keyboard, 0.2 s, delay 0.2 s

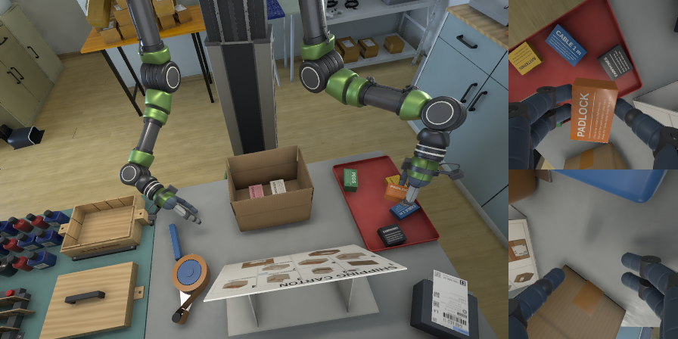R -291 773 407, 61 77 -19, -48 55 68, 60, tips 0 -40 146, 12 38 147, -12 38 146. L 351 646 378, 1 100 0, -41 0 -91, 38, tips 0 28 144, 12 -27 146, -12 -28 146. Base. Camera 1611, -8 79 61, 99 11 0

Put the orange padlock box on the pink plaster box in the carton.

L> a43 r13 w11 e7 x15 thumb 0 1 0 index 0 -1 1 middle 0 -1 0
